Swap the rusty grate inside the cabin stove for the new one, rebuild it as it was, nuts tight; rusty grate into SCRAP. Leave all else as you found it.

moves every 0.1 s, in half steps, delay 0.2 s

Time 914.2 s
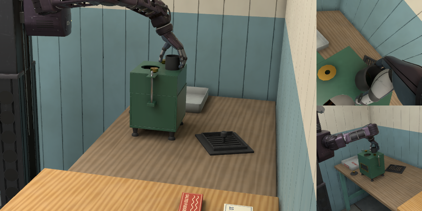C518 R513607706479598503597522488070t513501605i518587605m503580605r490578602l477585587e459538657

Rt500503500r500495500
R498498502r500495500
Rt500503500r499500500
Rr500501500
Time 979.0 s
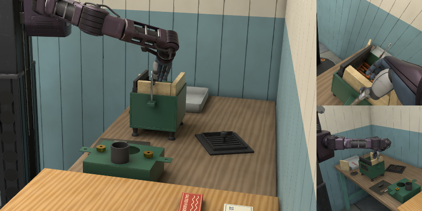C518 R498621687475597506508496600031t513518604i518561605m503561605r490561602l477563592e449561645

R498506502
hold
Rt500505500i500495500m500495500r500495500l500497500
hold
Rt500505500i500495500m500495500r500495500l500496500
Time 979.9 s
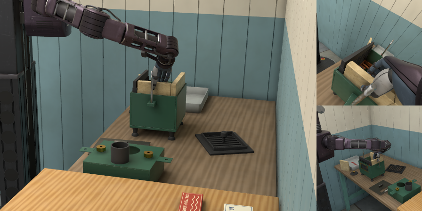C518 R498625687476597506508496600019t513524604i518555605m503555605r490555602l477558592e449564646

Rt500504499i500497499m501499500r500494500l500494500
Rt501515495i499492497m501497498
Rt502525490i499487496m501495497
Rt503527489i499486495m500494497r501495498
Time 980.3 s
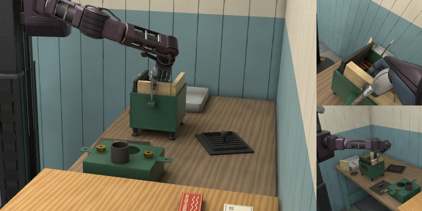C518 R498625687476597506508496600016t513523605i518553605m503551606r490549602l476551592e449564646

hold
Rt502525490r501494497
hold
Rr500495498
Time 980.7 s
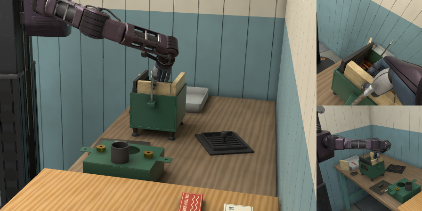C518 R498625687476597506508496600013t513526604i517552605m503551605r490548602l477548592e449564646

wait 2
R498476502e500482496
R498450502
R498416502
R498392502
R500378504e493448489
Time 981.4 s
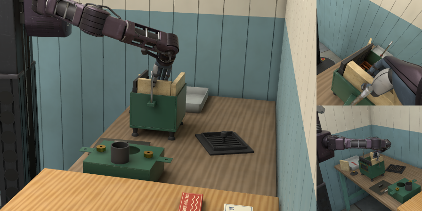C518 R498621687475597506508496600013t513526604i517552605m503551605r489548603l477548592e449561645

R500378502e492450493
R504378502500504500500e498438500
R508384497500510500500e496424504
R521396491500522500500e496430506
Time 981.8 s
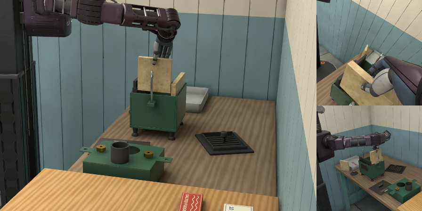C518 R498599687476597506508496600013t513526604i517552605m503551605r489548603l477548592e447551643

R531414486500532500500e498452506
R539428481500536500500e498472506
R542436479500538500500e498478506
R539444481500540500500t501525490r501494498e500478506
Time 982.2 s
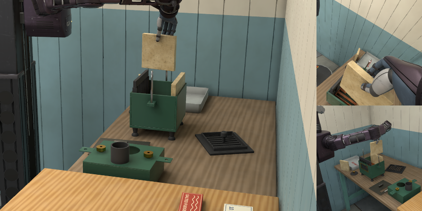C518 R502579685477597509522496598013t513526604i517552605m503551605r489548603l477548592e446539644

R537452483498538500500e499476508
R535464482498538498500
R535478482500540498500
R533496482500540498500
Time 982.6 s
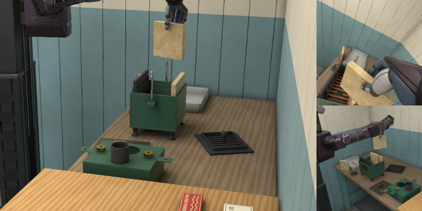C518 R511568681479597515547496588013t513526604i517552605m503551605r489548603l477548592e446534645

R531508482500538500500
R529522484498538500500
R529536486498538500500t500525489
R529550488500540498500e493510491
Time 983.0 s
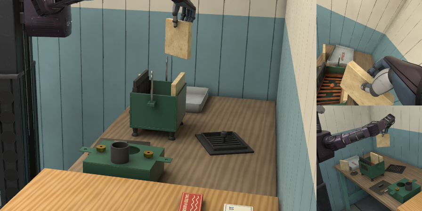C518 R519567677485597520569496572013t513526604i517552605m503551605r489547603l477548592e445533645

R527562486500540498500e495512492
R525578486498538500500e498520494
R523594488498536500500e506528496
R519604491500528498500e510536499
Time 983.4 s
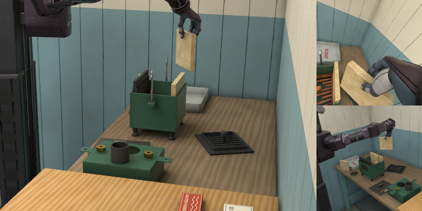C518 R525576674490597523585496553013t513526604i517552605m503551605r489548603l477548592e444536643

R513606493500522498500
R506608496500516500500
R504612498498510500500
R500612500
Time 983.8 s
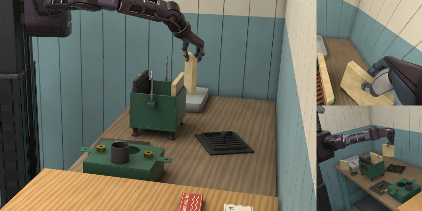C518 R530598671496597525595496531013t513526604i517553605m503551605r489548603l477548592e446542643

R498612502t499524490r501494497e517564515
R496606502e519566519
R498598502
R496576502
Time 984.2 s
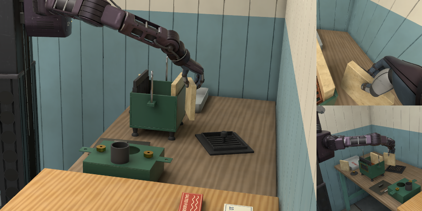C518 R531619671496597525596497527013t513526604i517553605m503551605r489548603l477548592e450555645

R496554502
R498524502
R498504502
hold
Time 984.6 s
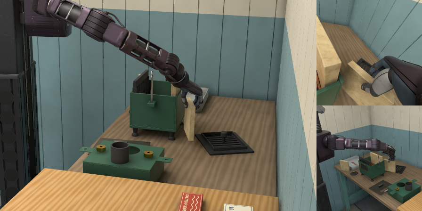C518 R531639671496597525596497527013t513526604i517552605m503551605r490548602l477548592e452567649

hold
hold
hold
R498492502
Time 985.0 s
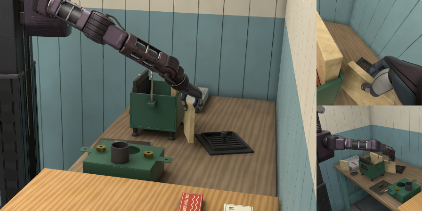C518 R531641671497597524596496527013t513526604i517552605m503551605r490548602l477548592e452568650

hold
hold
hold
R500510502
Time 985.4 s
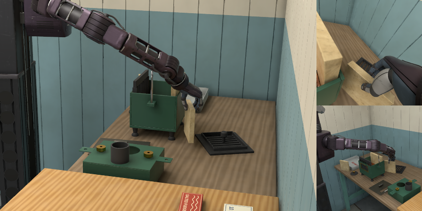C518 R531640671497597524596496527013t513526604i517552605m503551605r490548602l477548592e452568650

R502524504502502500500
R502530506
R500524504502500500500
R498518504
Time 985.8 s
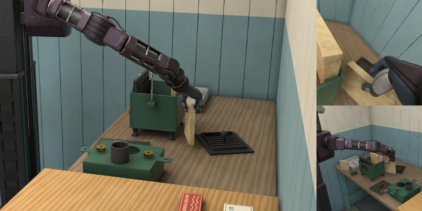C518 R531643671497597525596497527013t513526604i517552605m503551605r490548602l477548592e452570651

R496514502
R498506502
hold
hold
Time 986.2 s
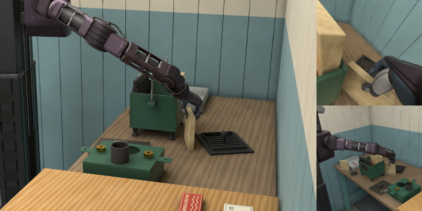C518 R532648671496597526596496527013t513526604i517552605m503551605r490548602l477548592e453575654

R498496502
hold
hold
hold
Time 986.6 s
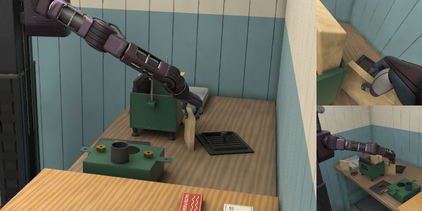C518 R532648671496597526596496527013t513526604i517552605m503551605r490548602l477548592e453575654

R498498502t498521492i500488496m500495498
Rt499509497i500495499m500498499r500498499
Rt500499500i500501500m500501500r500501500l500501500
Rt500497500i500503500m500503500r500503500l500503500
Rt500496500i500505500m500505500r500505500l500505500
Rt500492500i500509500m500509500r500513500l500513500
Rt500494500i500505500r500511500
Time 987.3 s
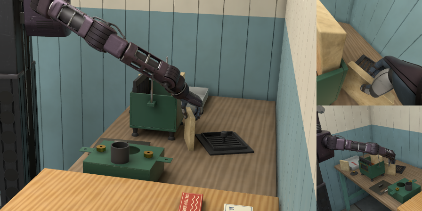C518 R532648671496597526596496527018t513523605i517555605m503553605r489550602l476550592e453575654

Rt500497500
hold
hold
hold
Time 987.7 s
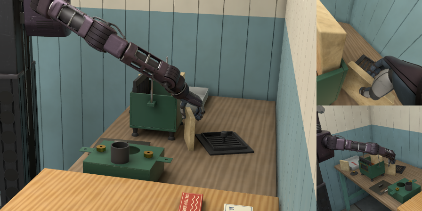C518 R532648671496597526596496527031t513518604i517561605m503561605r489561602l476562592e453575654

R498486502
R498472502
R500462502
R498462502
R498472502
hold
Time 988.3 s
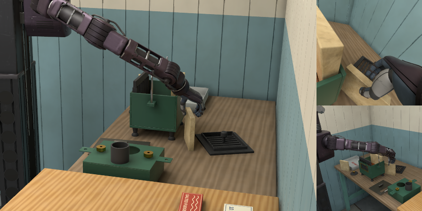C518 R532644671497597526596496527031t513518604i517561605m503561605r489561602l476562592e453572652

hold
hold
hold
hold
hold
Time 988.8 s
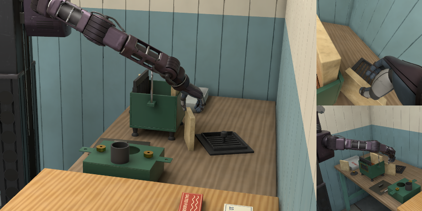C518 R532641671496597526596496527031t513518604i517561605m503561605r489561602l476562592e452570651

R498500502
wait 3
R498476504
R499452508498502500500l500501500
R501426520494506500500
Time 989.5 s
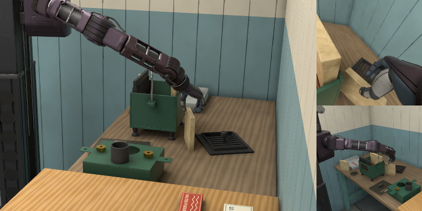C518 R532641671496597526596496527031t513518604i517561605m503561605r489561602l476562592e452570651

R501414538492510499500e510398495
R498416554488516501500
R497426566484520501500e531364544
R489444563484520503500e525394548
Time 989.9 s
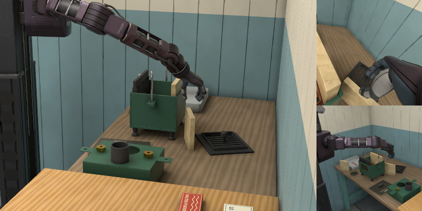C518 R532629675498597523597497523031t513518604i517561605m503561605r489561602l476563592e452557648

R484460555488518503500e514434535
R478474549490516501500e503466516
R478478549490514499500e502488506
R471480562488516499500e502506500
